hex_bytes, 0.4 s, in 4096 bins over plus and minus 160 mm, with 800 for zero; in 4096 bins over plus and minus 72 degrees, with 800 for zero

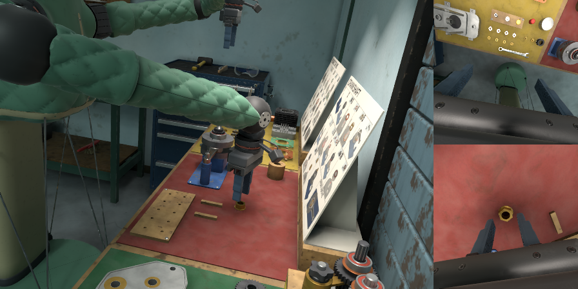R 109 431 833, 0 100 0, -49 0 -87, 39. L 59 113 1375, 0 100 0, -20 0 -98, 110. Base. Camera 475, 4 35 94, 99 -11 0

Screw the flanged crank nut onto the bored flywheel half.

80D80981F800800800A457FE7FB800800800800000800800800
